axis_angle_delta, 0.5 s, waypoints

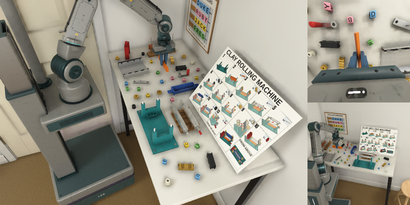R 543 -36 47, 1 -1 -100, -99 15 -1, 11. Camera 24 -932 796, 32 62 -72, 89 -46 0

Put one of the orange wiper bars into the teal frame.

position: -4.4 -6.4 9.0; rotation: 0.24 0.95 -0.20 0.1; gripper: 0.0
